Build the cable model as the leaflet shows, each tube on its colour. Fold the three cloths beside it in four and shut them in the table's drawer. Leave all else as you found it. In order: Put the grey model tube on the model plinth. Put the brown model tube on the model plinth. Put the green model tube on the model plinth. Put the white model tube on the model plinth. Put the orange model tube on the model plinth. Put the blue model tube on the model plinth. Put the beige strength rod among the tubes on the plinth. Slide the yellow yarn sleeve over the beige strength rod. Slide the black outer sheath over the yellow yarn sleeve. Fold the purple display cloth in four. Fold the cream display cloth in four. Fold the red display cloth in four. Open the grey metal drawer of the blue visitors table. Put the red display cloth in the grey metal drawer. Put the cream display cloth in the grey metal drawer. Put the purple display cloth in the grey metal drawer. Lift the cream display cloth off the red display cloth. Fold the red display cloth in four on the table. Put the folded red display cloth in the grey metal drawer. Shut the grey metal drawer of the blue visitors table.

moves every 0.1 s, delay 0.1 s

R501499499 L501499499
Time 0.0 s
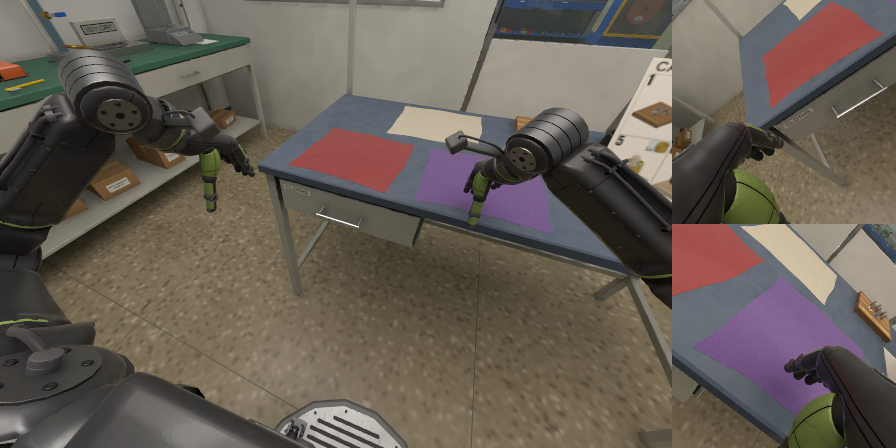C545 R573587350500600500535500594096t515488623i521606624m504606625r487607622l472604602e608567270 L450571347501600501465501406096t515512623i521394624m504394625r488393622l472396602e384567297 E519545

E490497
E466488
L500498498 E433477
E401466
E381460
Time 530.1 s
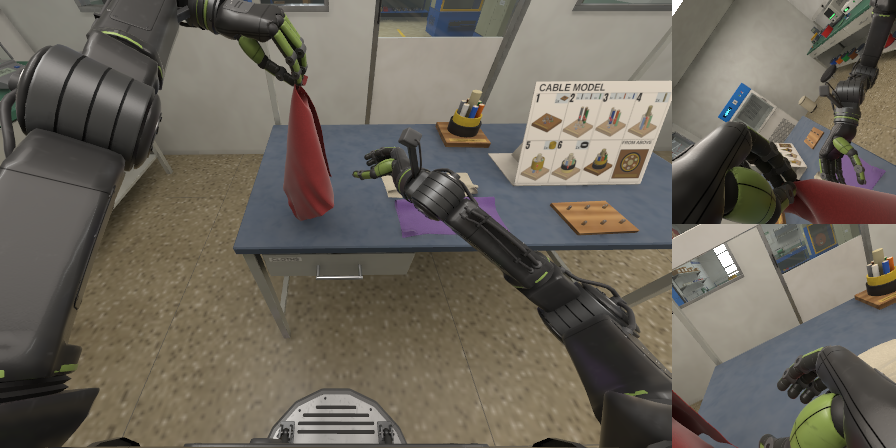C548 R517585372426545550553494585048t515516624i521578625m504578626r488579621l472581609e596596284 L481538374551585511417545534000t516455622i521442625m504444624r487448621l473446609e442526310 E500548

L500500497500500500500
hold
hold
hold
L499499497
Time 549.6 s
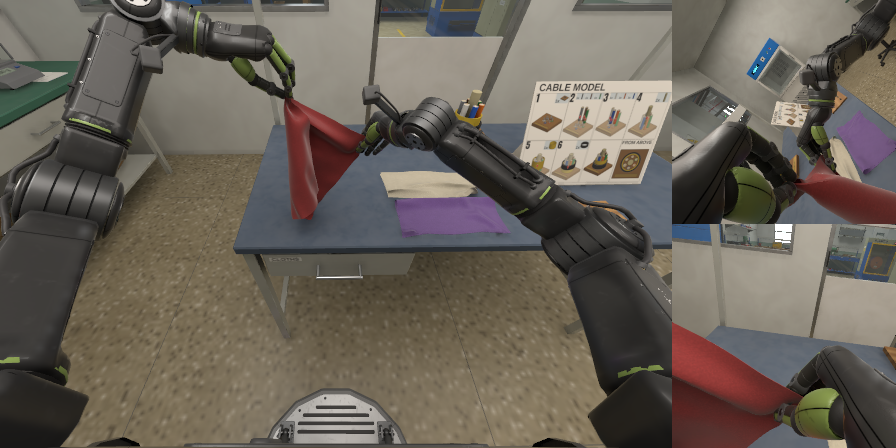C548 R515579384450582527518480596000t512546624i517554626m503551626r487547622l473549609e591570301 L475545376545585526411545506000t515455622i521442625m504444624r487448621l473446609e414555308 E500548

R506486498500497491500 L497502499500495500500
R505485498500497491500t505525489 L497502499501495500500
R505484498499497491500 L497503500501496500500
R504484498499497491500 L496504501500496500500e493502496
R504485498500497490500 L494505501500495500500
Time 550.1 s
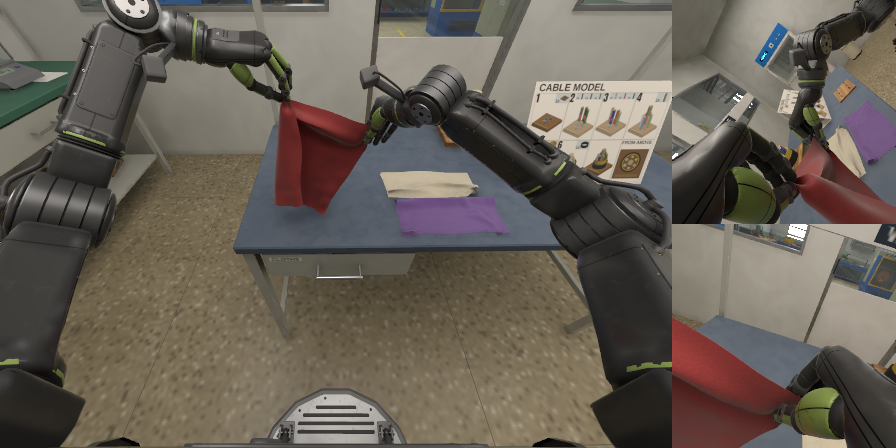C548 R519572384464591522508479597000t512545625i517554626m503550626r487547622l473549609e590560303 L473547377542585531411545498000t515455621i521442625m504444624r487448621l473446609e409558306 E500548

R503485498500497490500 L494505500500495500500
R502484498500497491500 L494505500500496500500
R501483497499497491500e493482504 L494505501500496500500
R499483497499496491500e491482504 L494505501500497500500
R499483498500496491500e492482503 L494505501500498500500
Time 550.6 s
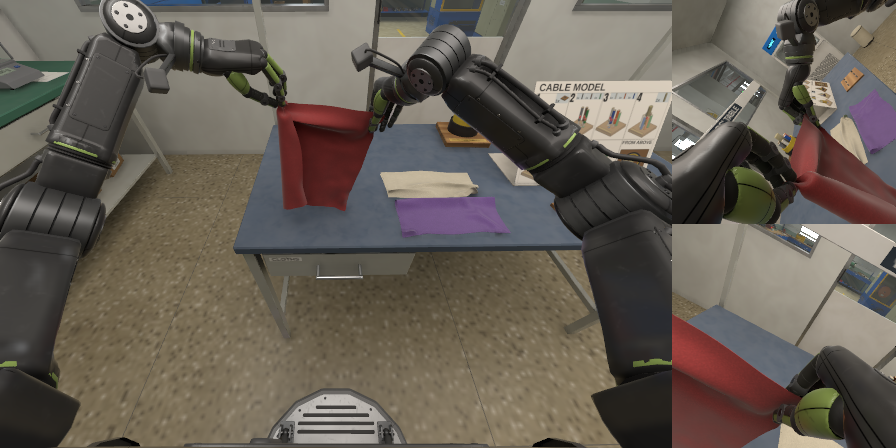C548 R520564383479596520498480598000t512545625i517553626m503550626r487547622l473549609e587551305 L470550378540585534411545490000t515455621i521442625m504444624r487448621l473446609e406561304 E500548

R499484497500497491500e491484503 L494506501
R499484497500498492500 L495504501
R500487497499498493500 L496504501
R500489498499498494500 L496503501
R500491499500498495500 L497502500
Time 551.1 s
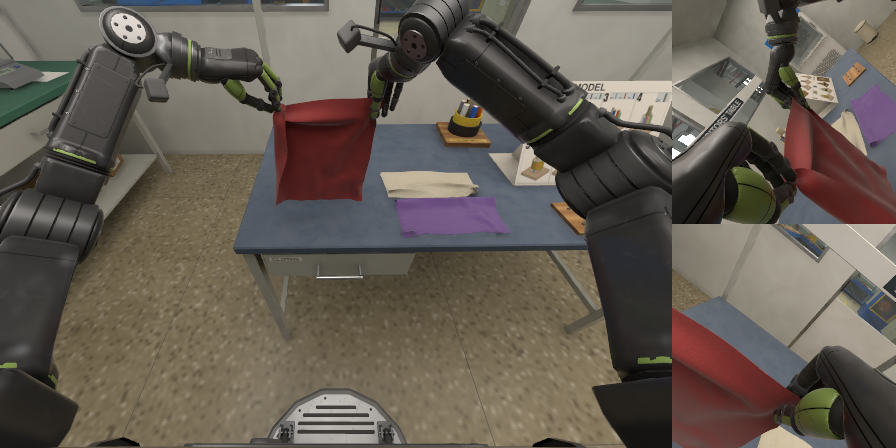C548 R520557382492598518490482598000t512545625i517553626m503550626r487547622l473549609e582544307 L467553380540585534412545489000t516455622i521442625m504444624r487448621l473446609e405562303 E500548

R501492499500499496500 L498501499
R501494498500499497500 L499501499
hold
L500499499t502486494
hold
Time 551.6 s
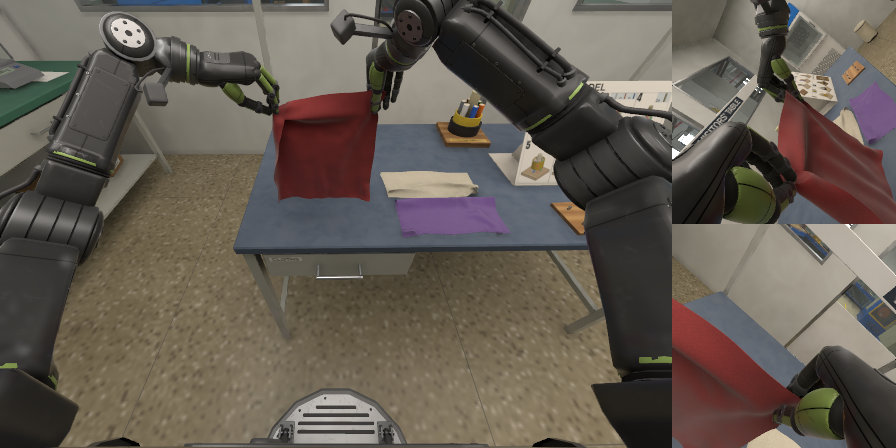C548 R520554382497598517488483598000t512545625i517553626m503550626r487547622l473549609e581542307 L466554380540585534412545489000t515455621i521442625m504446623r487448621l473446609e405563303 E500548

hold
Lr500501500
Ll500501500
L501498499
L502498500i499514495
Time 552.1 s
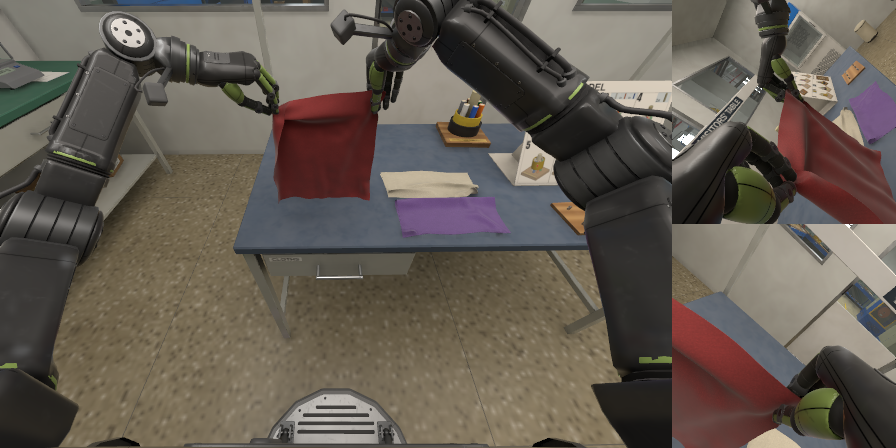C548 R520554382497598517488482598000t512545625i517553626m503550626r487547622l473549609e581542307 L466554380539585534412545489000t515455622i521442626m504446623r487449621l473447609e405563303 E500548

hold
hold
Lt502486494
hold
hold
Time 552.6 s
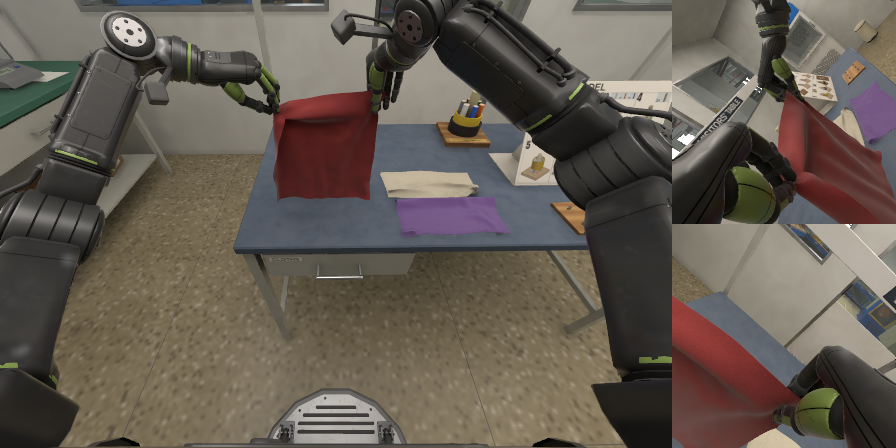C548 R520554382497598517488483598000t512545625i517553626m503550626r487547622l473549609e581542307 L466554380539585534412545489000t515454622i521442626m504447623r487449621l473447609e405562303 E500548

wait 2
Lm500503499
hold
R499499500 L499499500500499500500i500515495
R496500501 L496500501500497500500t502486494
R493502503 L493502503500495500500t502486494r500501500l500501500
R490504505500501500500 L491504504501494500500t502486494i498515494
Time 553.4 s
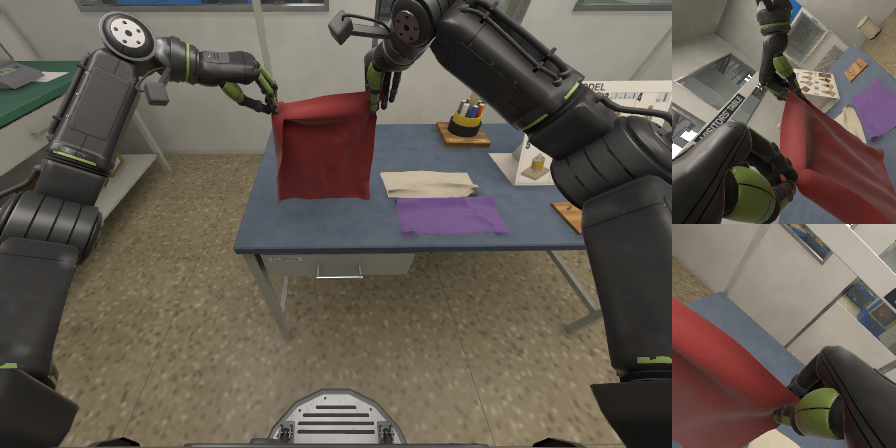C548 R518555383497598517488483598000t512545625i517553626m503550626r487547622l473549609e579542308 L465555381538585536412545486000t515453621i523443626m504449623r487449621l473447609e404563303 E500548

R487506506 L489505507501492501500m500502500
R485507508500502500500 L486506508500490501500r500501500
R484507509 L485507509500489500500
R483507509501502500500 L485507510500489500500t503486494l500501500
R484507508 L486507509500489500500i498516494
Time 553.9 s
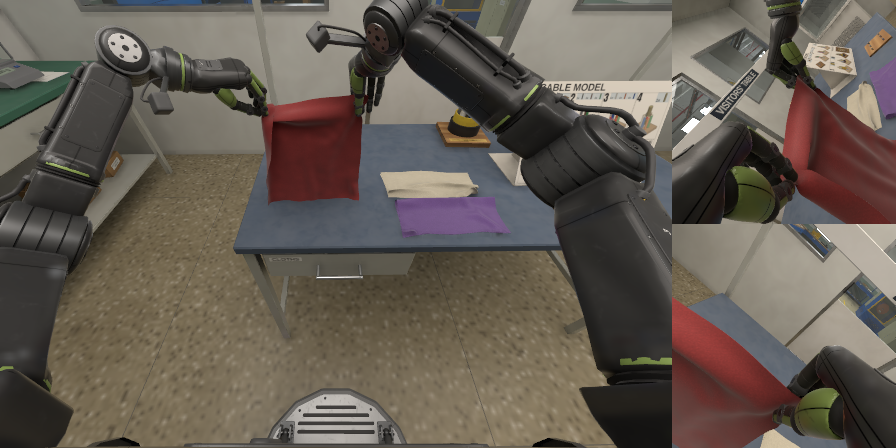C548 R510559388498598517491483598000t512545625i517553626m503550626r487547622l473549609e570543310 L457559387531585542416545470000t515453622i522442626m504449624r487450621l472448609e400565300 E500548

R485507508500502500500 L486507508500489500500
R492509503 L492509503501491500500
R500510496 L502510496501495500500m500503499r500501500
R509512490 L510512490500498501500
R514512486 L514511487
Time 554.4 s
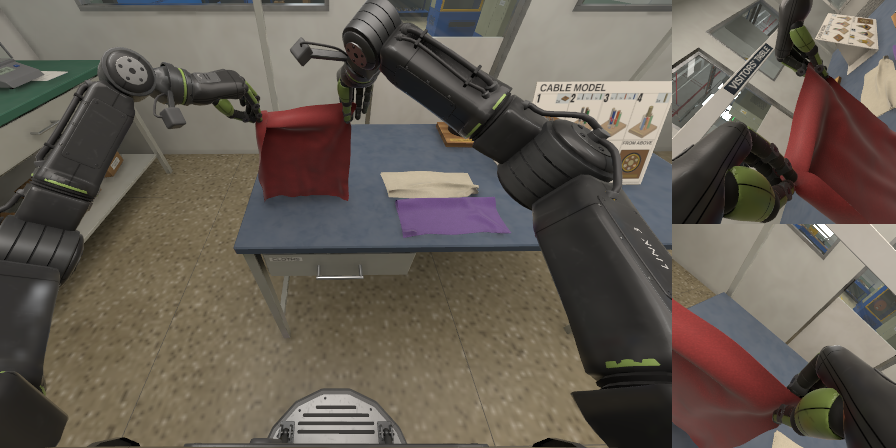C548 R507564389498599517493483598000t512545625i517553626m503550626r487547622l473549609e567545311 L454564388525585546421546460000t514453622i521442626m504449624r487451621l472449609e398568297 E500548

R515513484e522508496 L514512484500501500500t503485493
R513513483 L512513484500502500500
R511513483 L510513483500503500500
R510515482 L510514482500504500500
R510513482 L510513482500505500500
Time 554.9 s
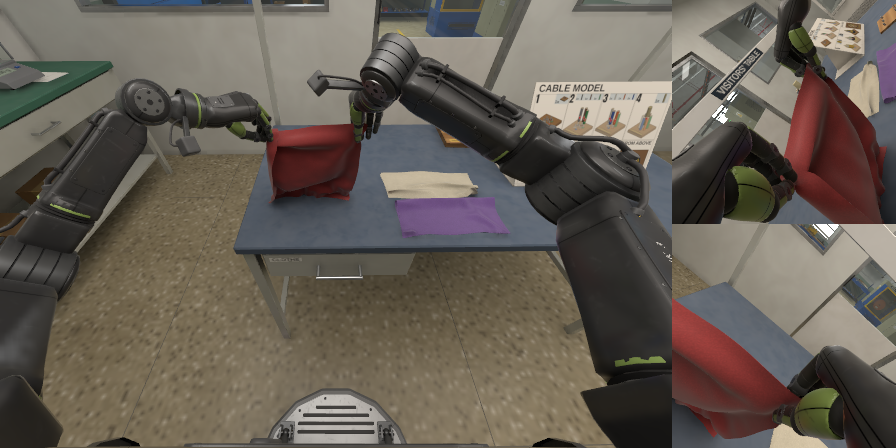C548 R513573380498598518493482598000t512545625i517553626m503550626r487547622l473549609e580551308 L460573380527585545419545463000t514452622i521442626m504449624r487451621l472449609e393575292 E500548

R510514482 L510513482500505500500
R510513482 L510513482500505500500
R510514482 L509513482500505500500
R508513482 L508514482500504500500
R507515481 L507514482500504500500e493506490
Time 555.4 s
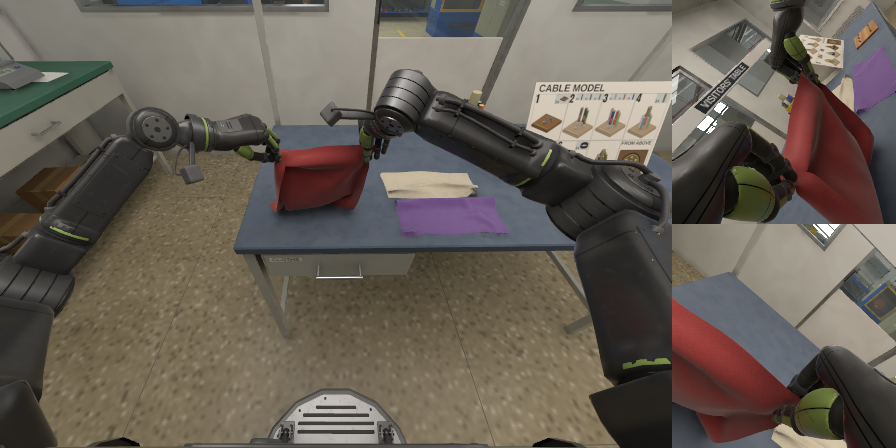C548 R518581371498598518493482598000t512545625i517553626m503550626r487547622l473549609e588557305 L465580370530585543416545470000t514452622i521442626m504449624r487451621l472449609e391580287 E500548

R505515481 L506515482499504500500
R504515481e511506494 L504515481499504500500
R503514482 L503514481500504500500
R503515482 L503515481500504500500
R503515482 L503515482500503500500
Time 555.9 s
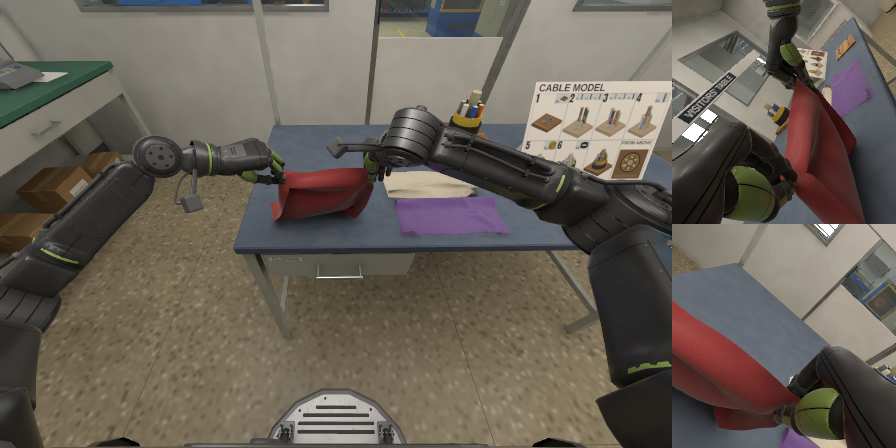C548 R520589362498598518493482598000t512545625i517553626m503550626r487547622l473549609e594561302 L467589361533585540414545476000t514452622i521442626m504449624r487451621l472449609e387583281 E500548

R504515481 L503515482500503500500
R504515481 L503514482500504500500
R503515481 L503515481500504500500
R503514482 L503514482500503500500
R502511484 L502511484
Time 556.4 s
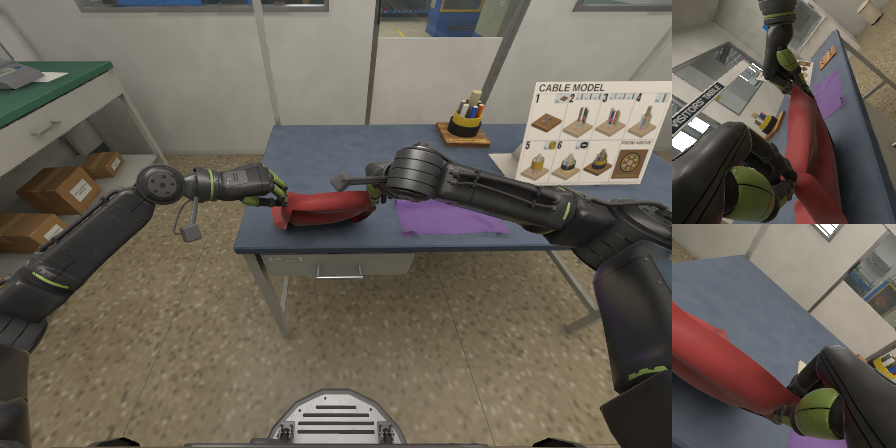C548 R521597352498598518493482598000t512545625i517553626m503550626r487547622l473549609e598566299 L468597352536585538413545481000t514452622i521442626m504449624r487451621l472449609e383586274 E500548

R501508486 L502508486
R501506488 L501506487
R501505490 L501505490
R501504492 L501503492
R501502495
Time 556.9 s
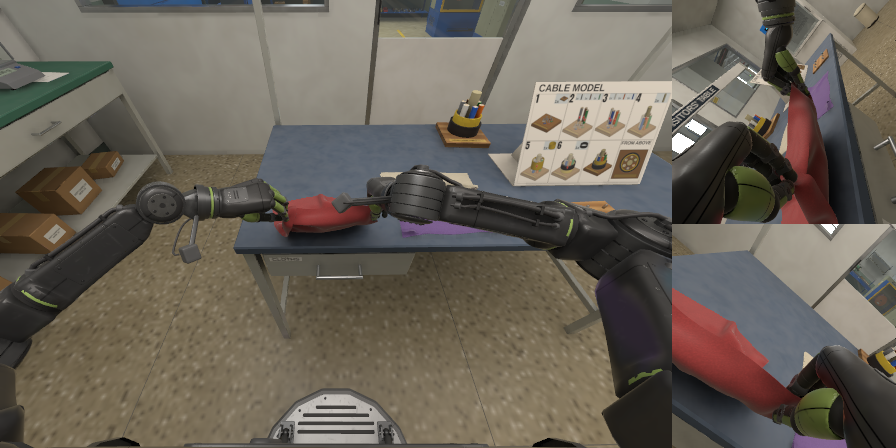C548 R521601347498598518493482598000t512545625i517553626m503550626r487547622l473549609e599568297 L468601346536585538413545481000t514452622i521442626m504449624r487451621l472449609e381586271 E500548

hold
hold
hold
R499498502499500500500 L500499501499501500500
R498498505498500499500 L498499503
R496498508497500499500e494494506 L497498506499501500500
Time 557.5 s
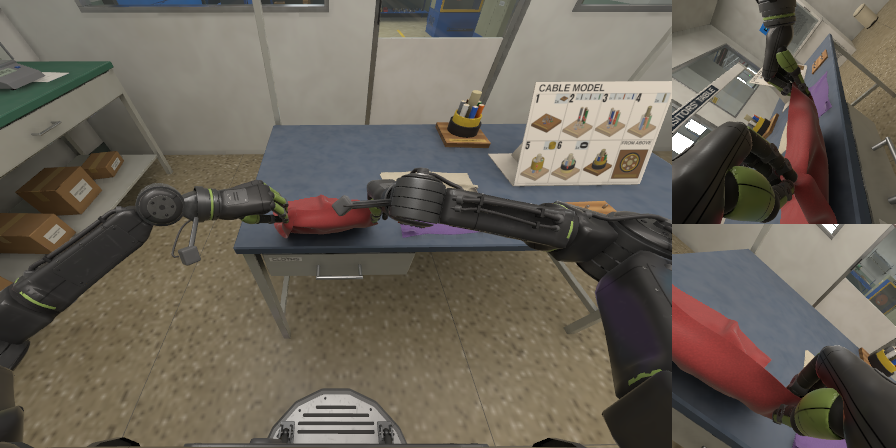C548 R521601347498599516493484598000t512545625i517553626m503550626r487547622l473549609e598568298 L468601346536586537413545482000t514452622i521442626m504449624r487451621l472449609e381587271 E500548

R495498511497500499500 L496498508499501501500
R494498514495500499500 L495499511498502501500
R494499515494500500500 L494501513497503501500
R495504515494500500500 L495504514
R496509515495500499500 L496508513498502501500
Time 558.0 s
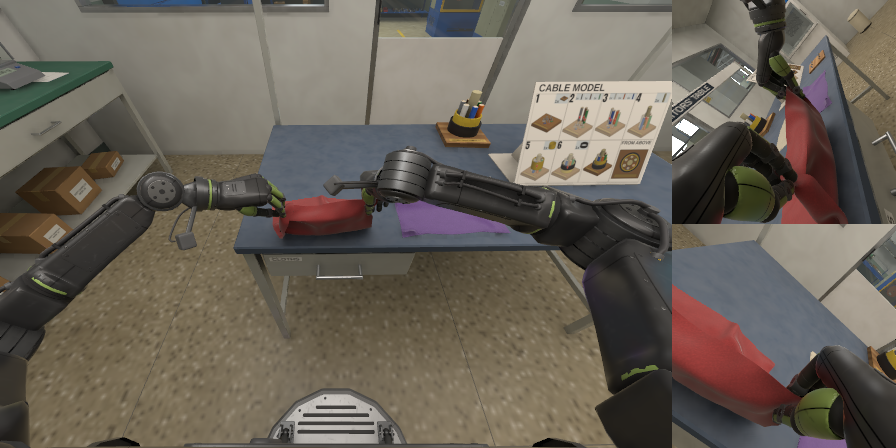C548 R518601354499600507493493599000t512545625i517554626m503550626r487547622l473549609e592566302 L465602352536587533411543483000t514452622i521442626m504449624r487451621l472449609e385587275 E500548

R496511514495500499500 L496511512497502501500
R497512513495500500500 L497512513497503501500
R497513513495500500500 L497512513498503501500
R497513513494500499500 L497512513498502501500
R497512513494500499500 L497512513498502501500
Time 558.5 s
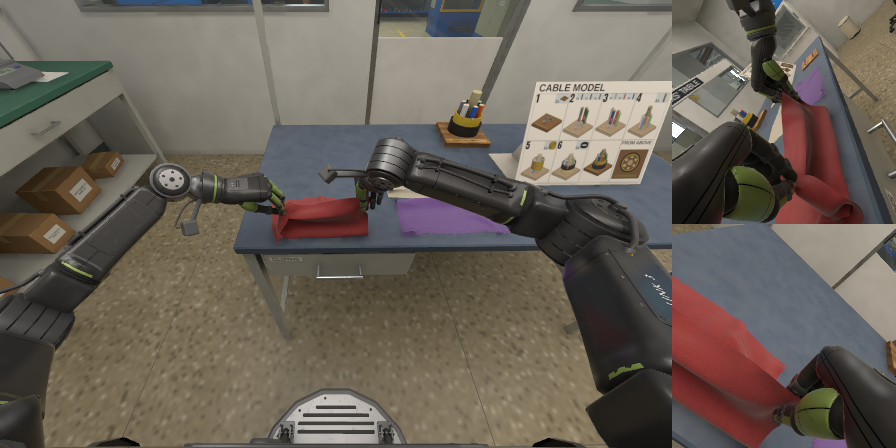C548 R516608361500600497493503600000t512545625i517554626m503550626r487547622l473549609e586568305 L463608359537589527410541486000t514452622i521442626m504449624r487451621l472449609e391589281 E500548

R497512514495500500500 L497512513498502501500
R498512514495500500500 L497513513497502501500
R499512513494500500500 L498512513497503501500
R499512514494500499500 L498512513498503501500
R499513513494500499500 L499512512498502501500
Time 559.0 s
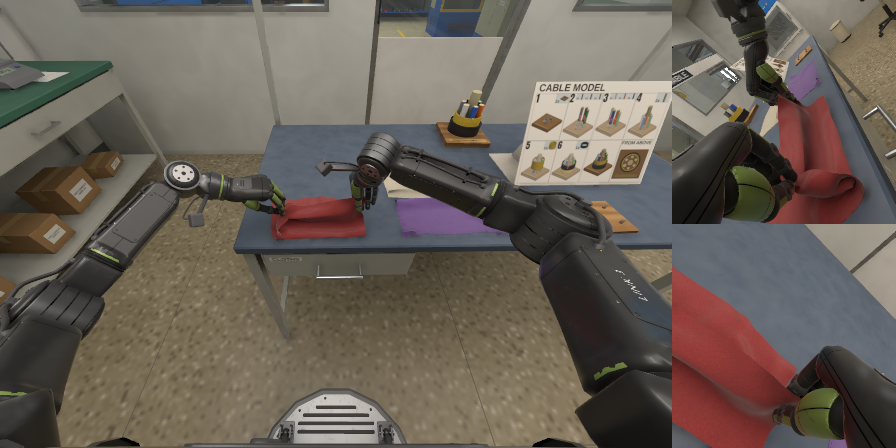C548 R514615369501599485493515599000t512545625i517554626m503550626r487547622l473549609e578569307 L462616367537591520409539488000t514452622i521442626m504449624r487451621l472449609e398590287 E500548

R498512512495500500500 L499511511498502501500
R499510510496500500500 L499509510498502501500
R500507508496500500500 L499507509498501501500
R500506506497500500500 L499506507498501501500
R500504505498500499500 L500504504
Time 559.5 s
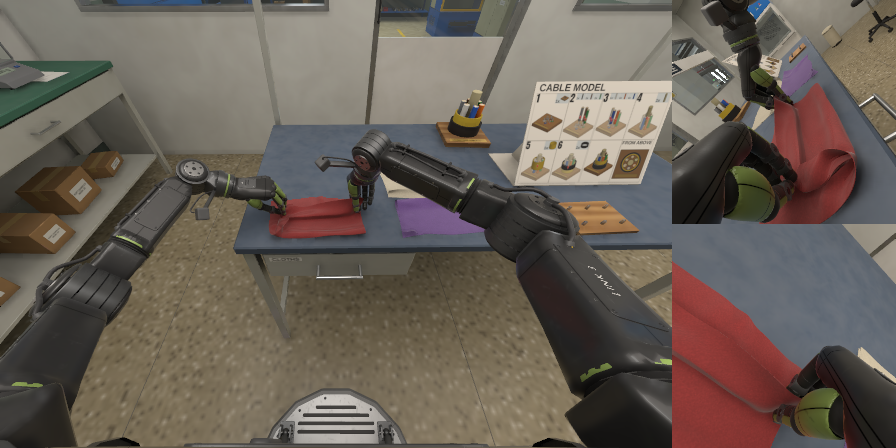C548 R514621374502597476492524597000t512545625i517554626m503550626r487547622l473549609e570570309 L461622372536592515408538489000t514452622i521442626m504449624r487451621l472449609e405589293 E500548

R500503503 L500502502
R500500501499500500500 L500501501500501500500
hold
hold
R501499499
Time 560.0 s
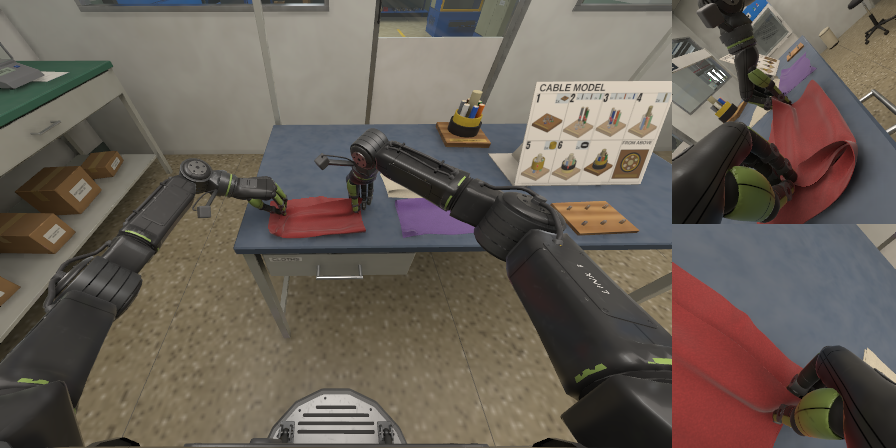C548 R513623376502596474493526596000t512545625i517554626m503550626r487547622l473549609e568570309 L461623374536592514408538490000t514452622i521442626m504449624r487451621l472449609e407589295 E500548

hold
hold
R501499500 L501498500499500501500
L501498501498500502500
R500499501 L501498502497501503500
R500498502 L501499503496501504500
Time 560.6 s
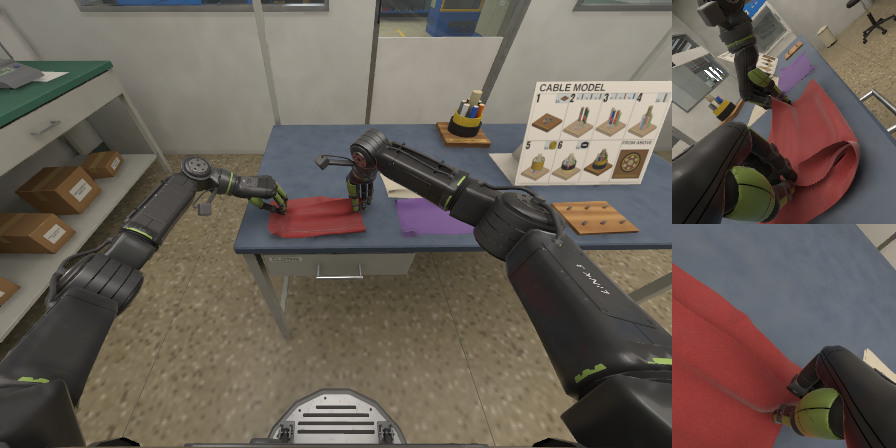C548 R513623376502596474493526596000t512545625i517554626m503550626r487547622l473549609e568570309 L461623374534593511407535490000t514452622i521442626m504449624r487451621l472449609e408587296 E500548

R500498502 L501498505495501505500
R500499502 L501498505494502506500
R501499502 L502497504496501505500t503491496i499513495m501500499r500498500l500498500
L503497502498500504500t502504501i500504498m500495501r500492500l500493500
L503497500499499503500t501513503i500498499m500492501r500487501l500490500
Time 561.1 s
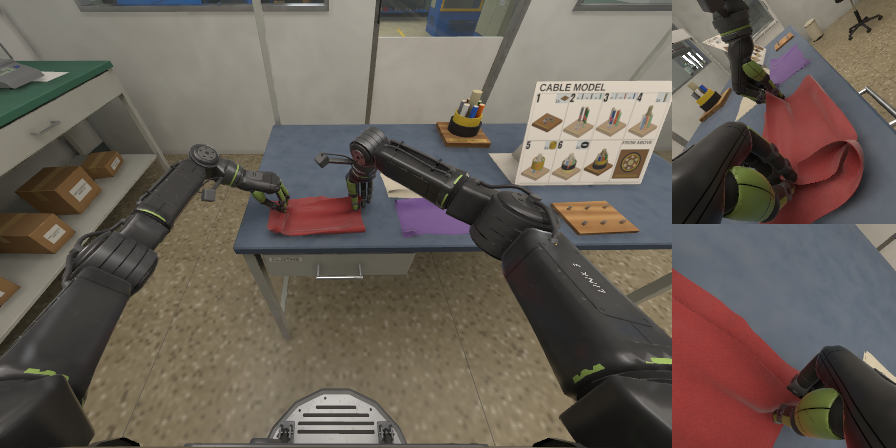C548 R513623378502596474493526596000t512545625i517554626m503550626r487547622l473549609e566570310 L461623377527596504404527489000t514453622i521442626m504448624r487451621l472448609e413583302 E500548

L504497499499499503500t501515503m500492501r500490500
L505497500t500518502i500492500m500489501r500491500l500491500
L506496500500499502500t500508500i500495500m500495500r500496500
L505496500500499503500t500507500i500492500m500492500r500493500l500492500
L504496500500499503500i500495500m500496500
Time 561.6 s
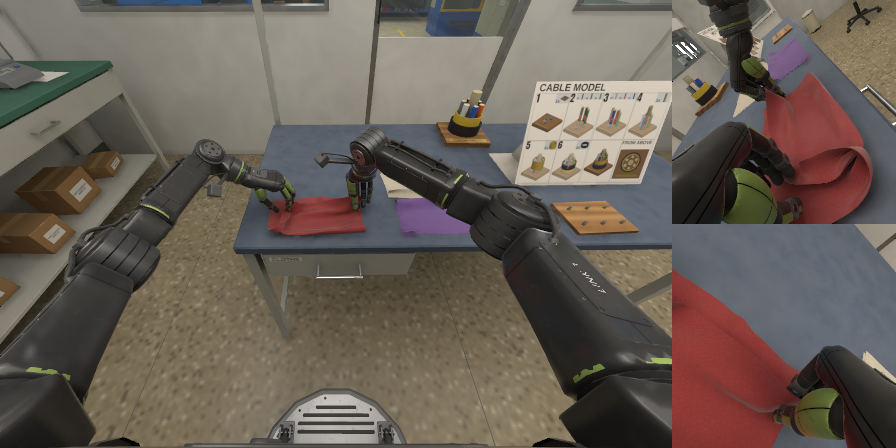C548 R513623378502596474493526596000t512545625i517554626m503550626r487547622l473549609e566570310 L463622377521598503403521487020t515471624i521436625m504436625r487436622l472434609e414581303 E500548

L505496499500499502500t500507500i500493500m500493500r500492500l500492500
L505497499500499503500t500505500r500495500l500495500
L505497499500499503500t500507500i500493500m500493500r500493500l500493500e502495504
L505497500500499502500e502494503
L504497500499499502500t500507500i500493500m500493500r500493500l500493500
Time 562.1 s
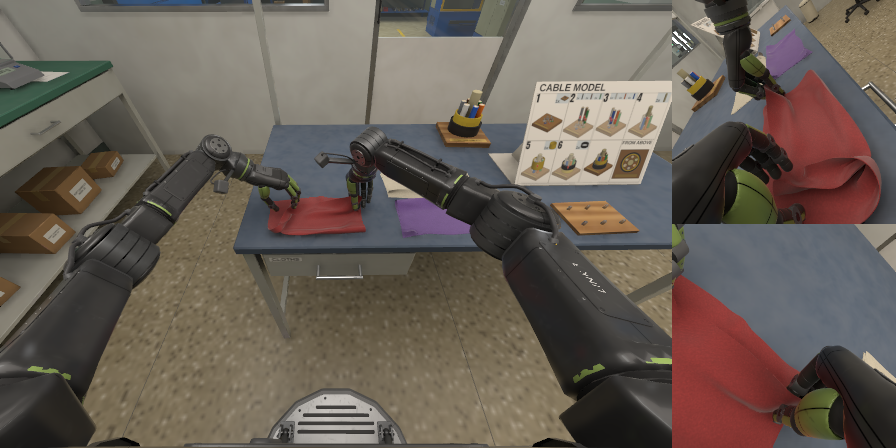C548 R513623378502596474493526596000t512545625i517554626m503550626r487547622l473549609e566570310 L465621378517599503403517485039t515480624i521426625m504426625r487426622l472424609e415579303 E500548

L504496499499499503500i500496500r500496500
L504497497500499504500t500507500i500493500m500493500r500493500l500494500
L504498495500498504500i500496500m500496500r500496500l500496500
L503498492499498505500t500507500i500493500m500493500r500493500l500493500
L502498489499498506500i500496500m500496500l500496500
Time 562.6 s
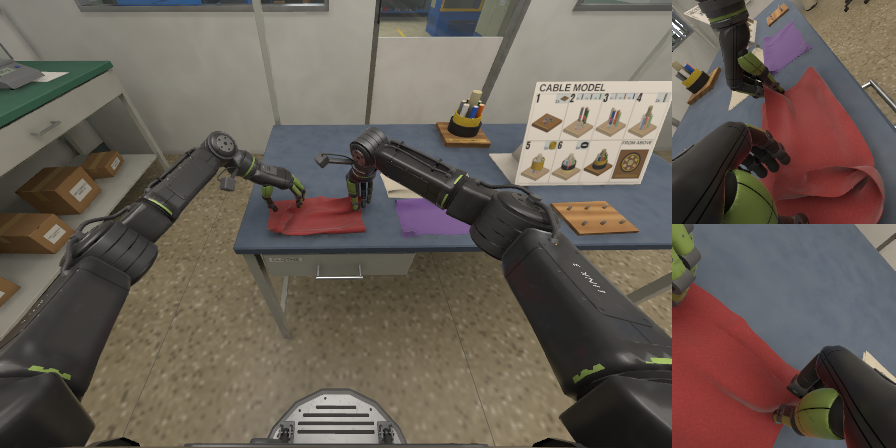C548 R513623378502596474493526596000t512545625i517554626m503550626r487547622l473549609e566570310 L466620376510600502402510482055t515488624i521418625m504418625r487418622l472415610e414579303 E500548

L501498489499497506500t500507500i500493500m500493500r500493500l500494499
L501499489498497506500
L502499488498498506500t500507500i500493500m500493500r500493500l500493498
L502499488499498506500
L502499488499497506500t500507500i500493500m500493500r500493500l500494498
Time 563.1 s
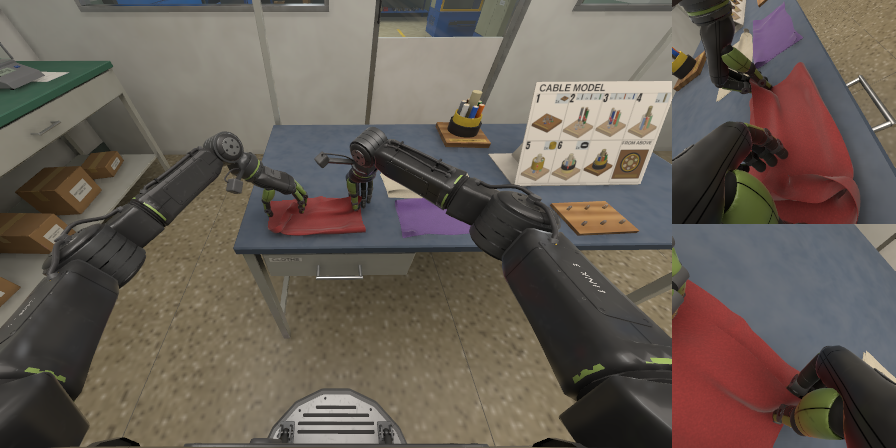C548 R513623378502596474493526596000t512545625i517554626m503550626r487547622l473549609e566570310 L466620370498600500403498478074t515497625i521409626m504409625r487408622l472406608e409578301 E500548

L501500489499497506500
L500500489498499506500
L500501490498500507500
L500501492498500506500
L501501493499500505500
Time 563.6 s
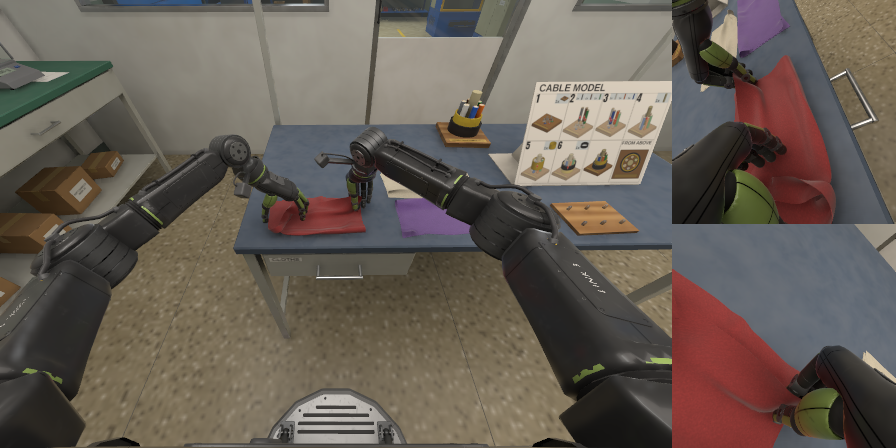C548 R513623378502596474493526596000t512545625i517554626m503550626r487547622l473549609e566570310 L466621366486599497404486475083t515502624i521404626m504404625r487403622l472404607e408577301 E500548

L501500494499500503500
L500499495499500502500
L500499497
hold
hold
L498499499
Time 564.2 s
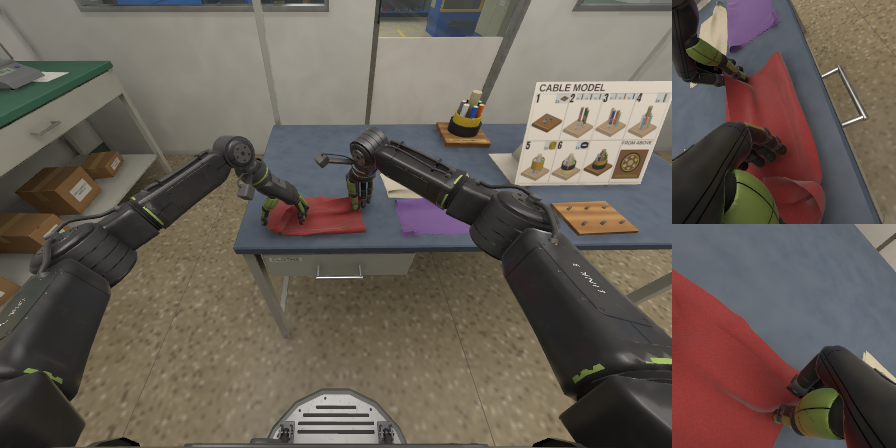C548 R513623378502596474493526596000t512545625i517554626m503550626r487547622l473549609e566570310 L465622364483598495405482475083t515502624i521404626m504404625r487403622l472404607e408577301 E500548

L496499498
L492499498
L490499498
L489499498
L489500498500501500500
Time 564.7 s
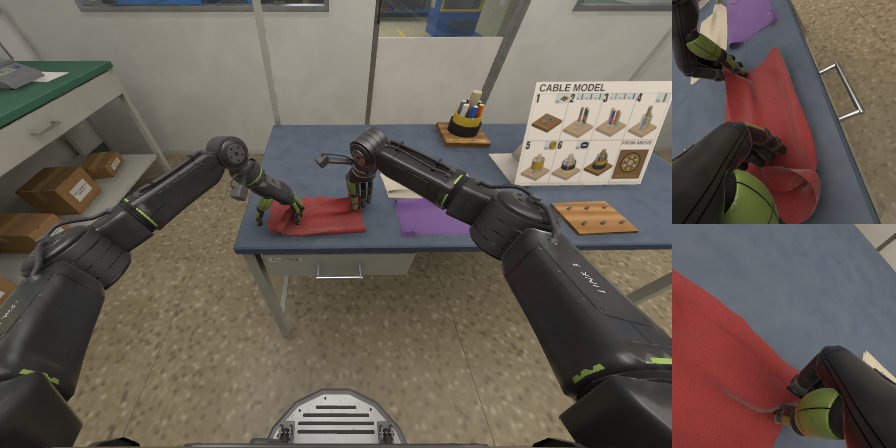C548 R513623378502596474493526596000t512545625i517554626m503550626r487547622l473549609e566570310 L462622364483598495405483475083t515502624i521404626m504404625r487403622l472404607e406577300 E500548

L489500498
L489499499
L489499500
L489499500
L490499501
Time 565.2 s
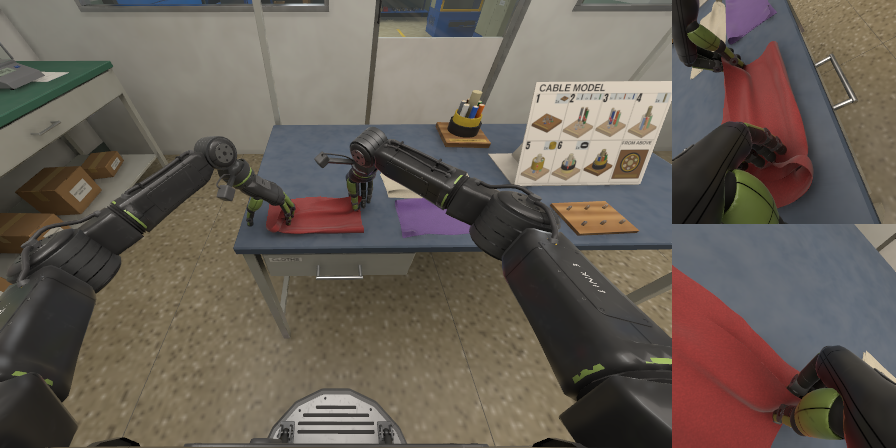C548 R513623378502596474493526596000t512545625i517554626m503550626r487547622l473549609e566570310 L455622364483598496404483476084t515502624i521404626m504404625r487403622l472404607e402577298 E500548

L490499502
L490498503
L490498504
L491498505
L491499505
